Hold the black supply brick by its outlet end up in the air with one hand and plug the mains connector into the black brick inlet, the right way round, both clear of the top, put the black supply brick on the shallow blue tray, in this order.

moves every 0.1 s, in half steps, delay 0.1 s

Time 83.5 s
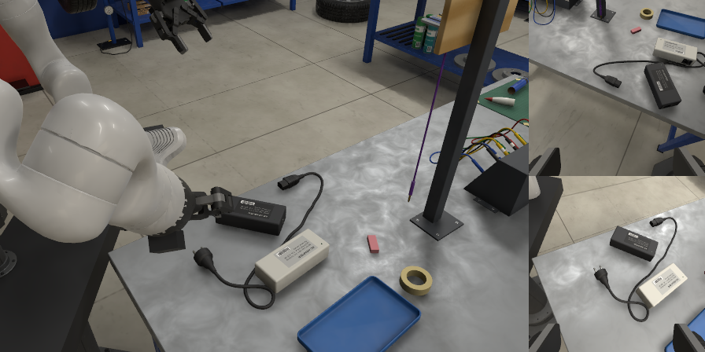C538 R473609370507575565599484507085e395521334 L462603507554576465449496414085e359523487

hold
R502502506497498499500 L504502498500498504500
R507506517495494498500 L512506497500494509495
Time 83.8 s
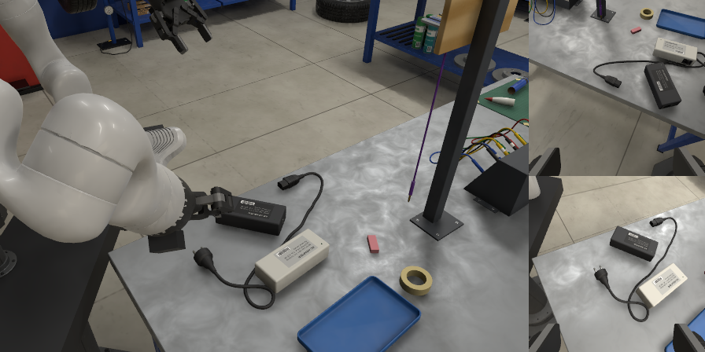C538 R473609370507576565598484508085e395521334 L462603507553577465450495414085e360523488

R512512528494488496500 L522514495500490515500
R516516537491484495500 L528518494501486522500e531492515
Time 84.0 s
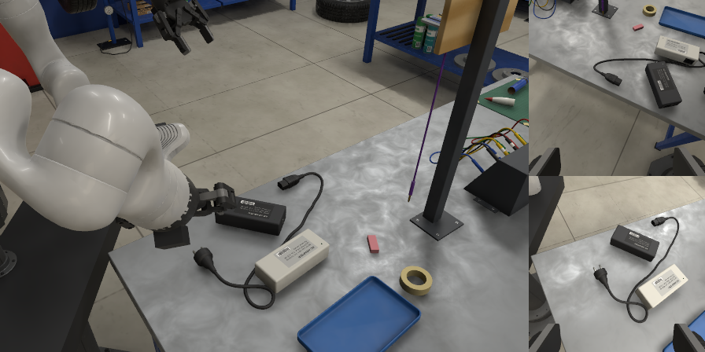C538 R474610373505577563598483513085e397521334 L465604506550580467453492412085e361523490

R518518540487482495500 L532520493501484523500e539492516
R516518541486482493500 L530520494501484522500e537492521
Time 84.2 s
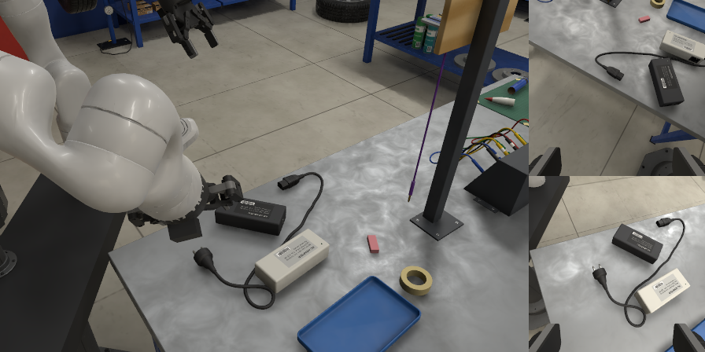C538 R476612378502580560596482520085e400522335 L468607505545584470460489409080e366521492

R519520538488484492500 L529520492500484520492e536492528
R516520537489484494500 L527520492502486519500e537494534
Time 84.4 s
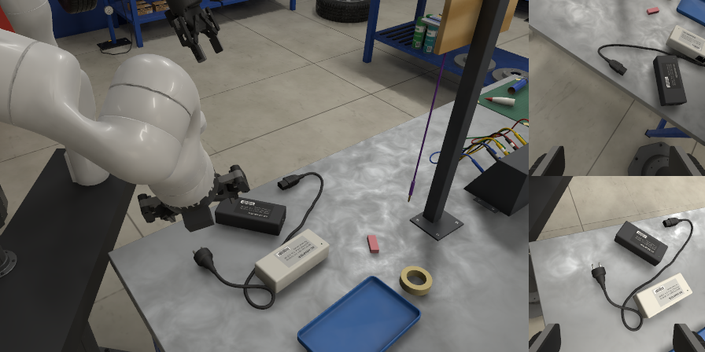C538 R478614382501583556594480527085e403522336 L471609505540587472466485407073e370521495

R516520537489484494500 L526520491502488519500
R515518535491484493500 L525520491501488517500
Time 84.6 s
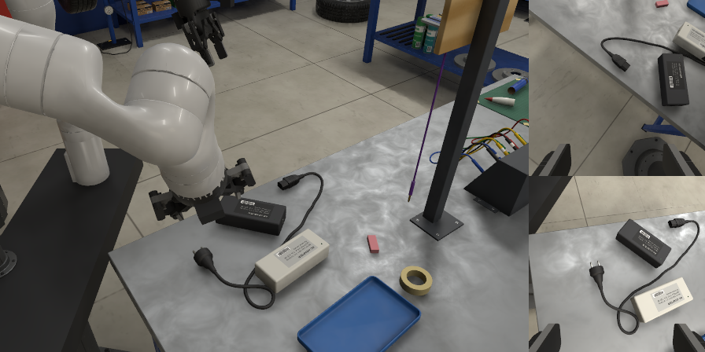C538 R480617386499585553592480534085e406523337 L474611504534590474472483405072e375520500

R515518535491486493500 L525520491501488517496
R514522533489486494500 L526522489501488517500
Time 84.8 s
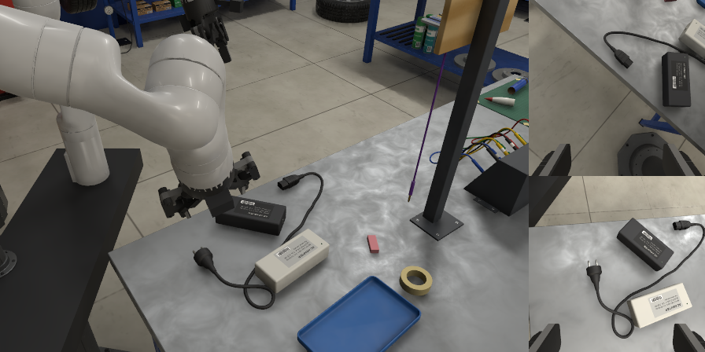C538 R482619391498587549589479541085e409524338 L478614503528593476479481404068e379520507

R515522535489486494500 L526522489501488517500
R517524534489484496500 L528524488501486517496e560506542
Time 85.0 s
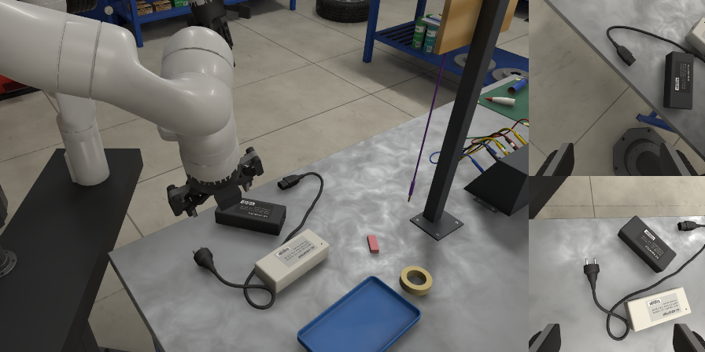C538 R483622395497589545586479547085e412525340 L481617501523595477485480403066e385520513

R517524539489482494500 L531528486502484521500e573510533
R519530544488482492500 L535534485501484523500e589516529
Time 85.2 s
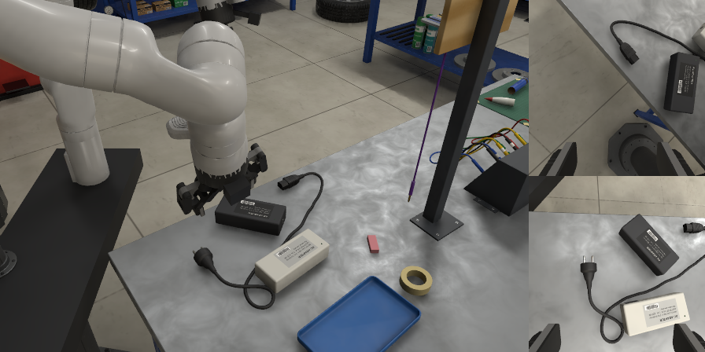C538 R485624398496591542582480553085e417527342 L483619500518596478491480403064e393521517

R522534551485478491500 L537538484500482526495e600522524
R525540552483476492500 L541542480501480528500
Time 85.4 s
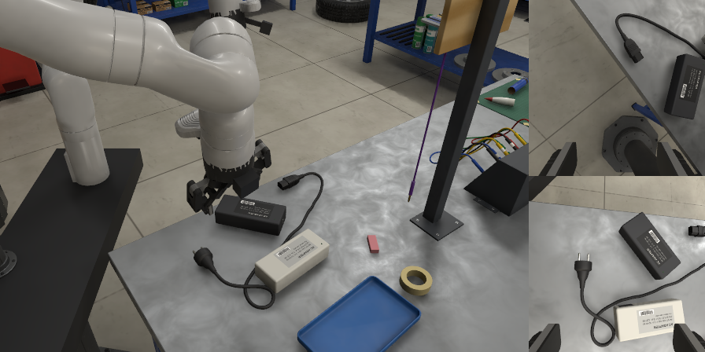C538 R488629405495594535575480563085e422529346 L489624498507598479502479402059e404523520

R525542557483476490500 L544546476502480530496
R525544557483476490500 L545550474500480530500
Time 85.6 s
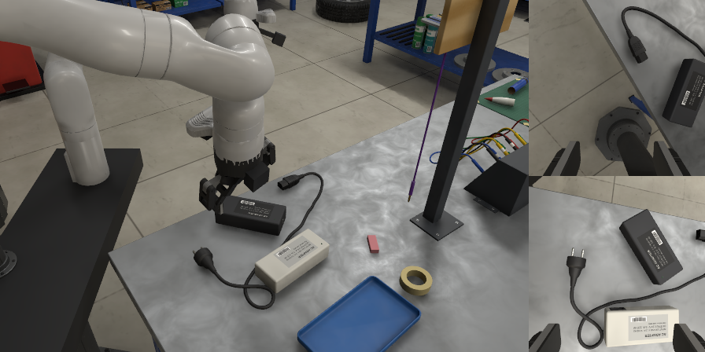C538 R490633409495595530570482569085e427532351 L492628496500598480510480403055e418528522

R526546559483474490500 L547552473500480530500
R527550556483476490500 L547554473500480530497
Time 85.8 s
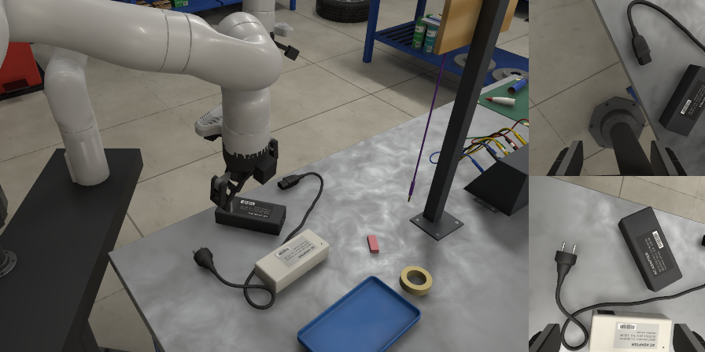C538 R494639417496598521561485578085e432536358 L499635492487597479522482404053e431534522

R526550559483476490500 L546554471500480530496
R527552556483474490500 L548558470500478530500
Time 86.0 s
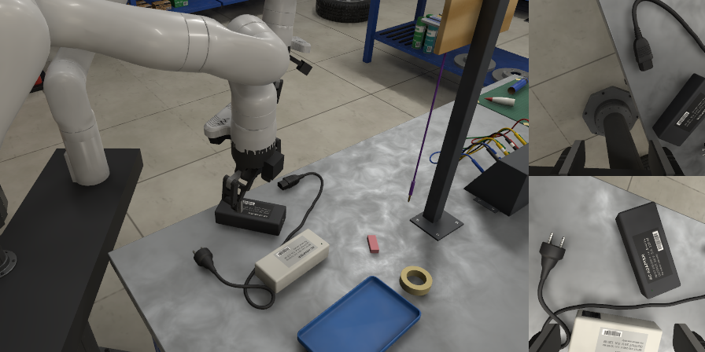C538 R497644424498599515552489584085e437541365 L504641489478595477532485406051e444542521

R527558556483474490500 L549564468500478530500
R526562554484476489500 L547568468499480529500
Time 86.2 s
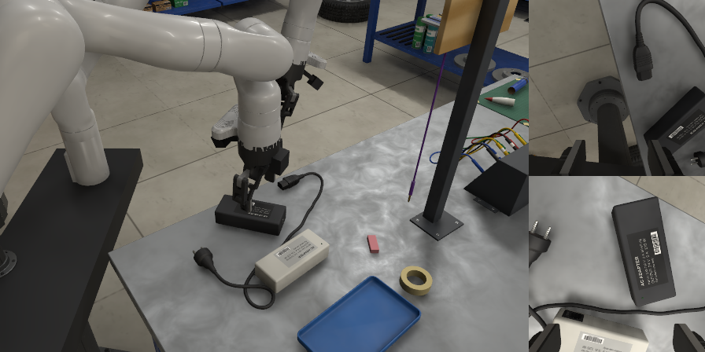C538 R499649428499600510546492589085e441546373 L508646487471593476539489409051e456553519

R522560551485478491500 L546568469500482526500
R520554541488482492500 L542566471500484526500
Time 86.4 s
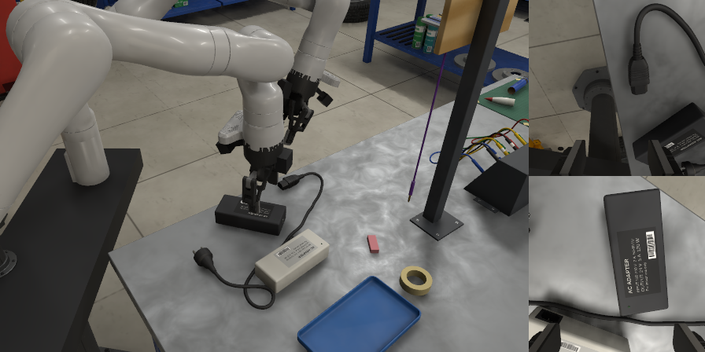C538 R501656434502600504537495593085e444553380 L513654483463589474547493412051e467565516

R517546534491484493500 L536562471499486522500
R513536525491488495500 L526550480500488515500
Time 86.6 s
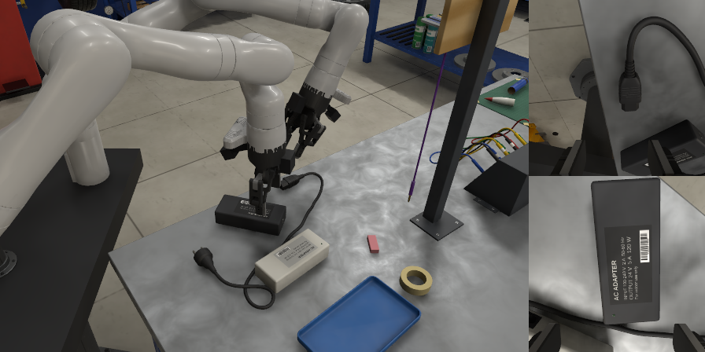C538 R503661438504600500531498595085e446558385 L517661480457586472552498415051e475579513

R507524517494494496500 L517530488500492509500
R503512507498498496500 L509514496
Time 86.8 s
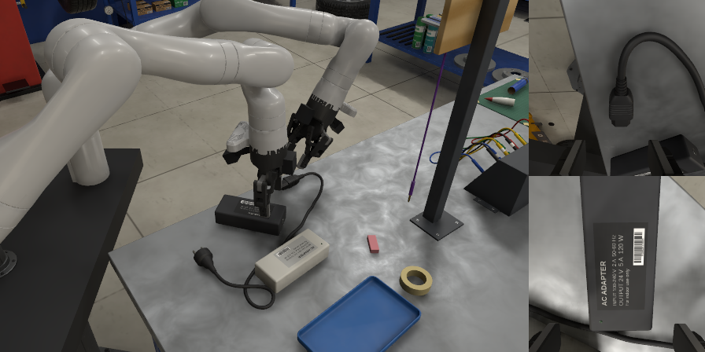C538 R504665440505600498529501596085e447561389 L519665479454584470555500416051e478587512

hold
hold
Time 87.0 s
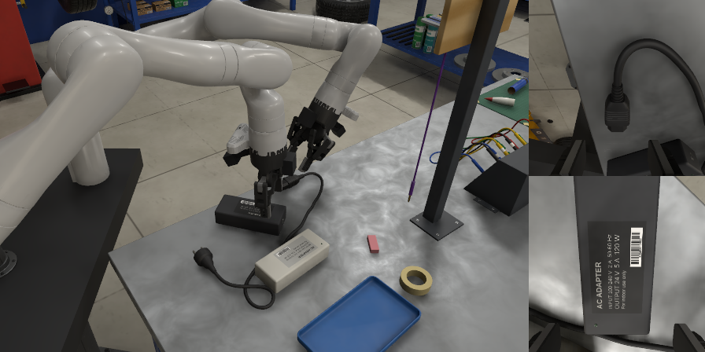C538 R504665440506600498529500596085e447561389 L520665479454584470555500416051e479588511

L500498500
hold
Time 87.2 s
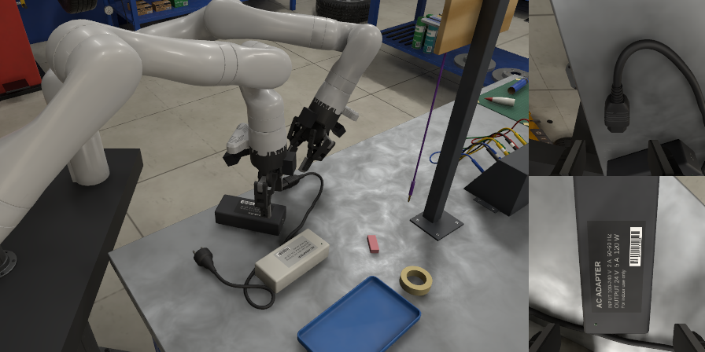C538 R504665440506600498529500596085e446560389 L520665479454584470555500416051e479588511

hold
hold
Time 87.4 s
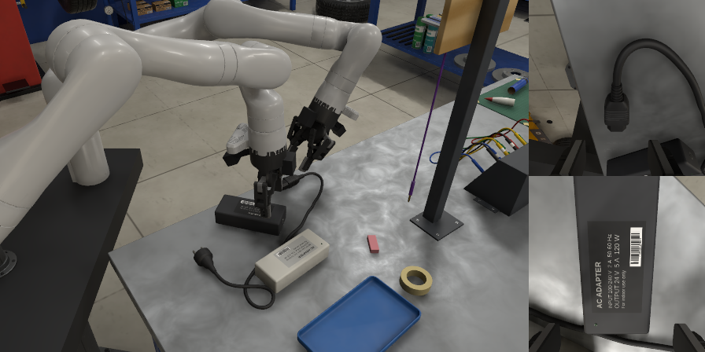C538 R504665440506600498529500596085e446560389 L520665479454584470555500416051e479588511

L500498500
hold
hold
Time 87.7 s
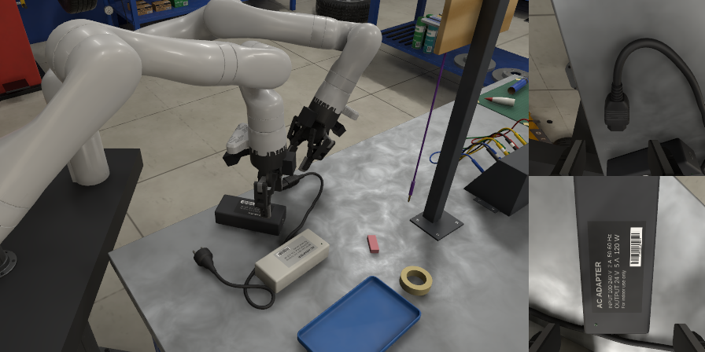C538 R504665440506600498529500596085e446560389 L520664479454584470555500416051e479588511

hold
R500512500 L498512501
R502524499 L497524499
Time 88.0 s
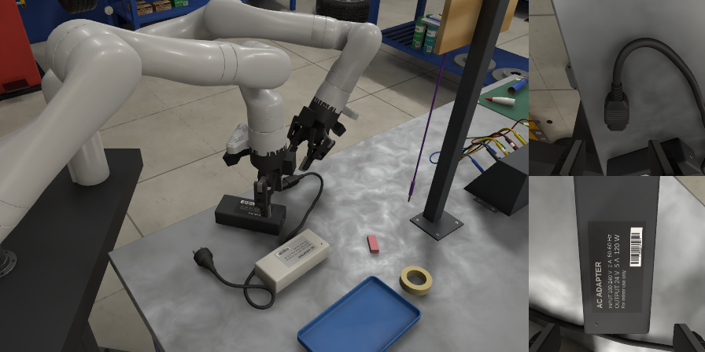C538 R504665440506600498529500596085e447560389 L520665478454584470555500416051e479587512

R501540497e505514511 L497536497
R504542498 L497538497
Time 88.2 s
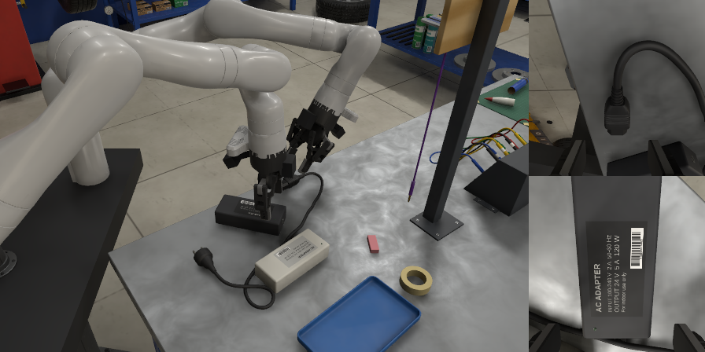C538 R504668440506600498529500596085e447562390 L519668478454584470555500416051e479588512

R501540502 L494536496
R502532499500500500466 L494528496500500500462
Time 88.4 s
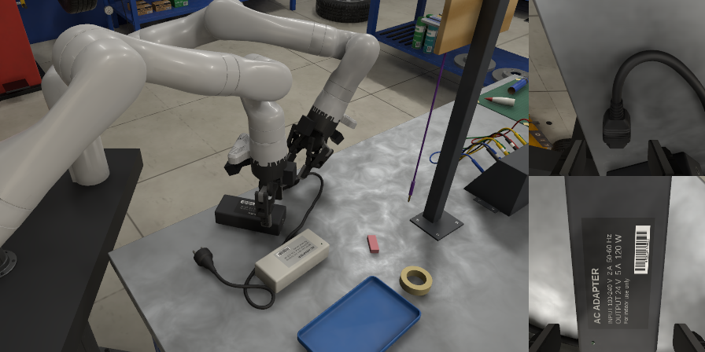C538 R505673440506600498529500596085e448564391 L519672478454584470555500416051e479589512

R502522499 L494518496
R502514499 L495510498
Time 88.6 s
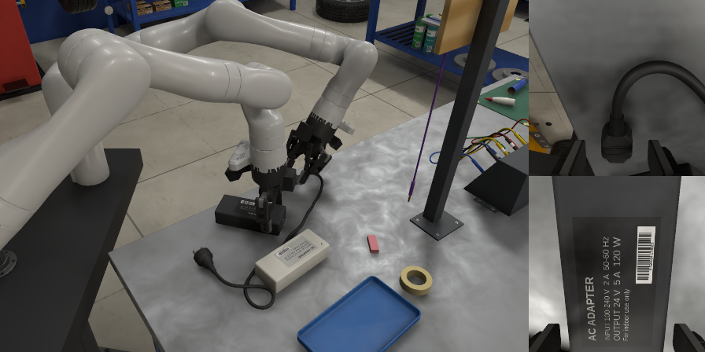C538 R505676440506600498529500596085e449565391 L518675477454584470555500416051e479589512

R500506500 L499504498
hold
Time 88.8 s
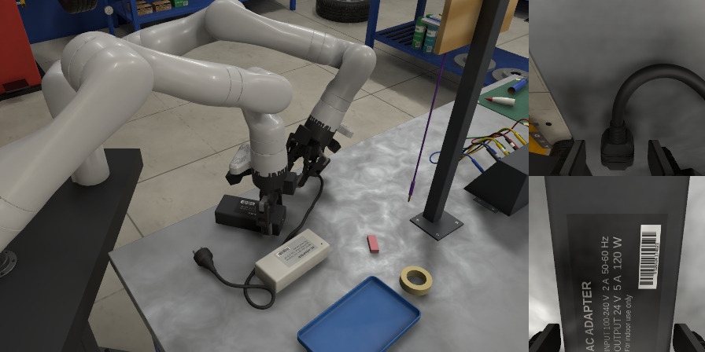C538 R505678440506600498529500596080e449565391 L518676477454584470555500416045e479589512

hold
hold
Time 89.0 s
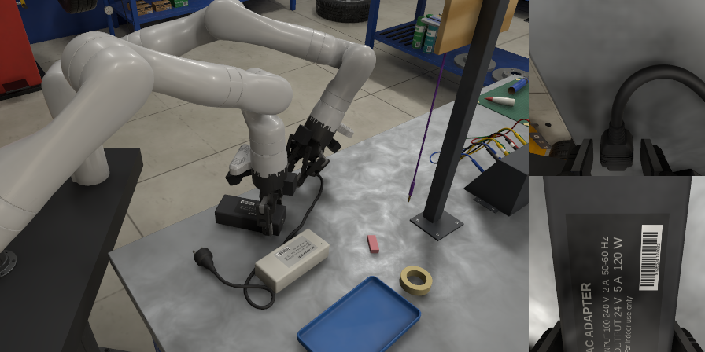C538 R505678440506600498529500596064e449565391 L518676477454584470555500416027e479589512

hold
hold
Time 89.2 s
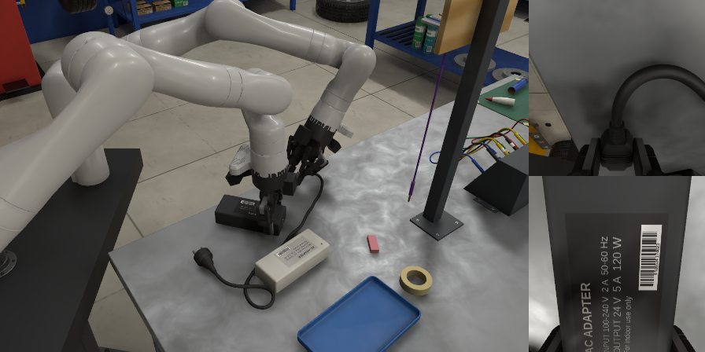C538 R505678440506600498529500596064e449565391 L518676477454584470555500416026e479589512

hold
hold
L500502500
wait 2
R501484497500502500500 L500484500
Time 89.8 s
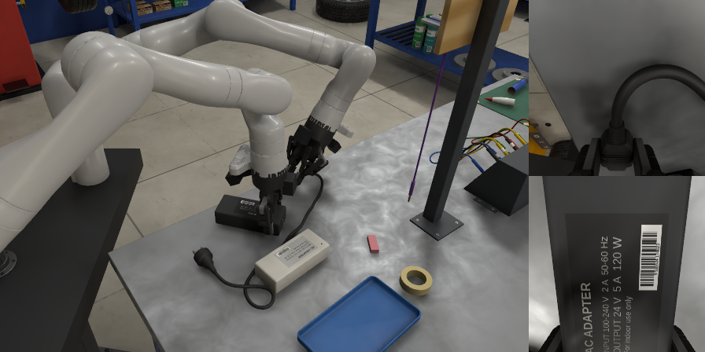C538 R505678440506600498529500596064e449565391 L518676477454584470555500416026e479589512

R503466492502504499500 L499464498499498498500
R505440487506508498500 L498434494500496496500
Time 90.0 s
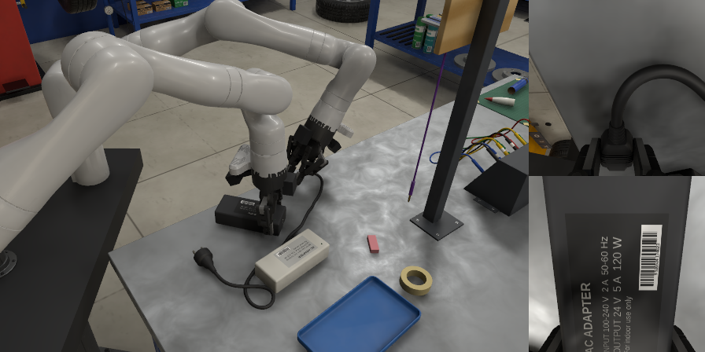C538 R505675439507600498530500595064e448563390 L518673477455584469555500417026e478587512

R507424477508514499500 L497418493500494496500
R509422466510520498500 L494406487500490496500
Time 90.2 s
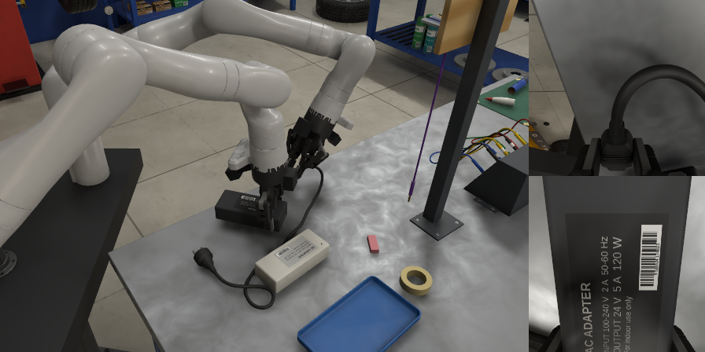C538 R506667437508600501535497594064e446558386 L517664476457585469557499418026e476580512

R513424459511524495500 L493404483499488494500
R513432455512528497500 L492404477500482489500
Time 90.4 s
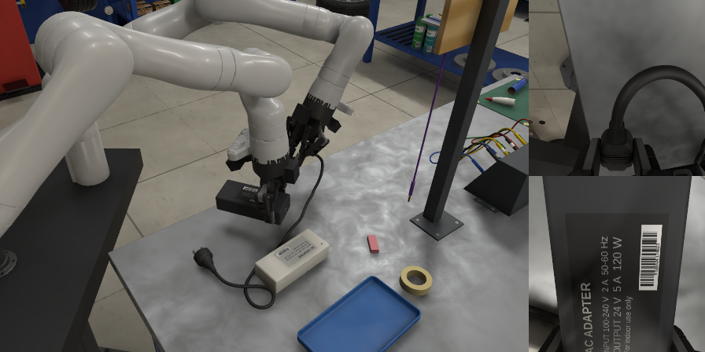C538 R507659432510599504543492590064e443552381 L516653474461586467561497421026e471572513

R515440454514530496500 L490410472499476487500
R514450452514532496500 L487418466498472486500
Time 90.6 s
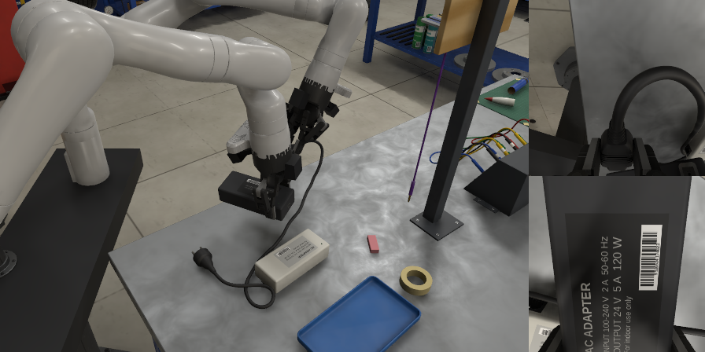C538 R509653427513599507553487584064e440547375 L515643471468587464568494427026e464562513

R513456455515532495500 L488428464499470483500e423412508
R513462455515532495500 L490440463499468483500
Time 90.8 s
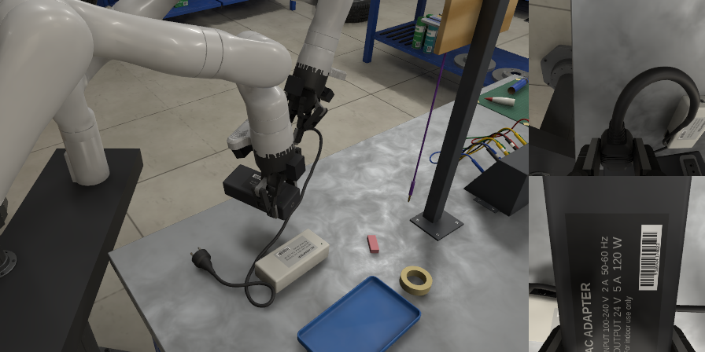C538 R510649423515598510561483578064e437543371 L514637468475589461573491433026e456552514

R514466457513532494500 L492450462498468481500
R513472459513532494500 L495462463500468480500
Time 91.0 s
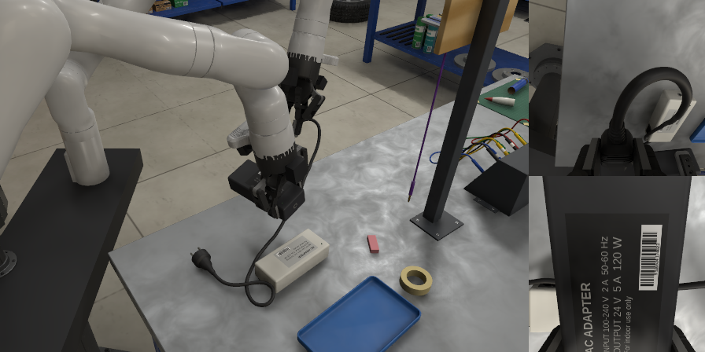C538 R512645418519597513569477568064e434539367 L513631464485590458580486442026e447543513

R512474462515530494500 L496466465500466480500
R514476461515530494500e469476479 L497474464498466481500
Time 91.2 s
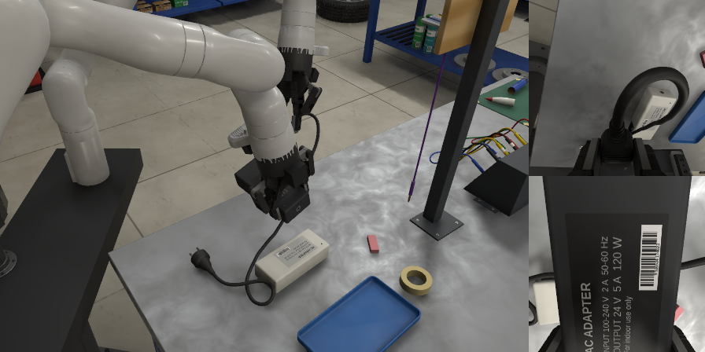C538 R513642413525596516578471555064e431536364 L513626458500590457587479455026e438537511

R513478464515530495500 L499478468500468480500
R511482469515532494500 L502484469500468480500
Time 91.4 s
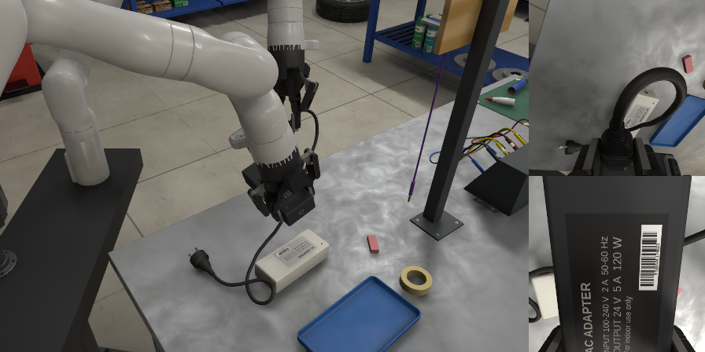C538 R515640409529594518583466544064e427534362 L513624455512590458590473466026e430532509

R510484467515532494500 L503486466500466480500
R509486470515530494500 L505490467500466480500
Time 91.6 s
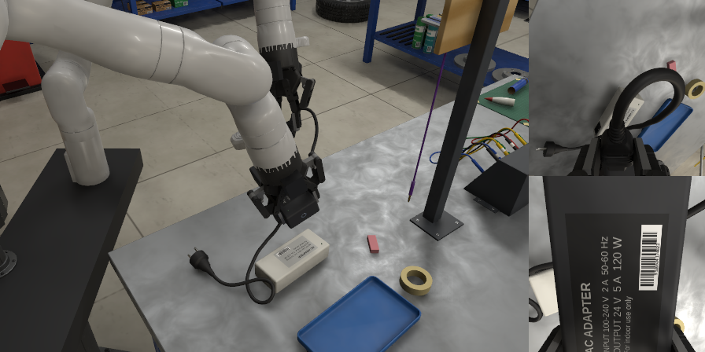C538 R516639406533592519587462531064e424532360 L513623451523589460591466478026e423528506

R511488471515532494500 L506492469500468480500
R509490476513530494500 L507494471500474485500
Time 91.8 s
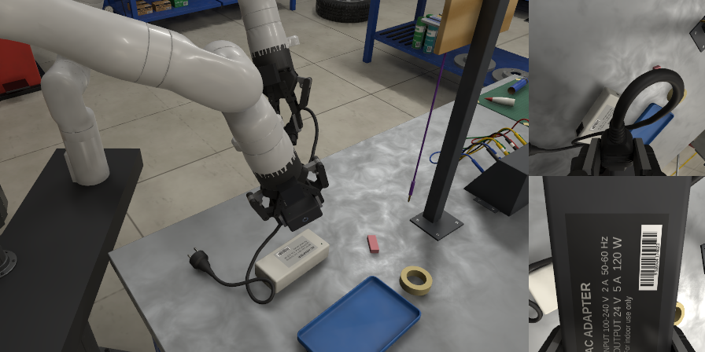C538 R517638403537591520589459522064e422531359 L513622449531587462591462486026e417526503

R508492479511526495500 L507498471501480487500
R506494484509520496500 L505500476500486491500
